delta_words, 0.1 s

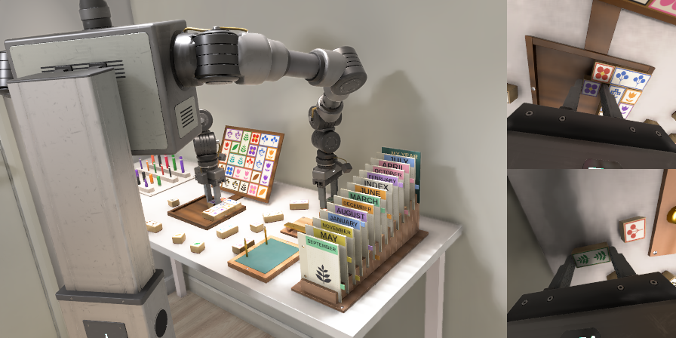R 184 626 1385, 0 100 0, -63 0 -78, 62. L -206 618 1459, 1 100 0, 72 -1 -69, 34. Base. Camera 1452, -4 33 94, 99 11 0

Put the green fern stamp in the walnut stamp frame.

R up 3 tipaway 0 close 8 L left 1 up 7 away 2 tipnear 7 tipright 8
